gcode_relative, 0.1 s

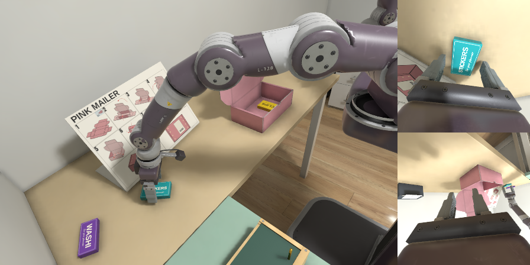R 354 -278 158, 54 56 -62, -72 69 0, 40. L 495 550 30, 12 12 -99, -71 70 0, 82. Base. Camera 12 692 605, 62 -46 -64, -68 -72 -15

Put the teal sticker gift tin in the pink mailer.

T1 G91 G1 X-0.5 Y0.0 Z0.2
T2 G91 G1 X0.0 Y-0.3 Z-3.4 A0.2 B-0.1 C0.0 S79.8
